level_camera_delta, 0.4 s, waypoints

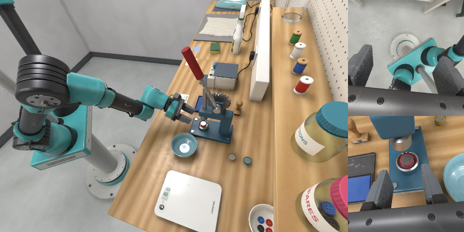R 1 599 459, 84 45 -29, -33 -1 -95, 46. L -476 130 716, 34 91 -24, -43 -7 -90, 94. Camera 1572, -9 79 61, 99 12 0

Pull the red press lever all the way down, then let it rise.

R464435509501500502500 L500500500
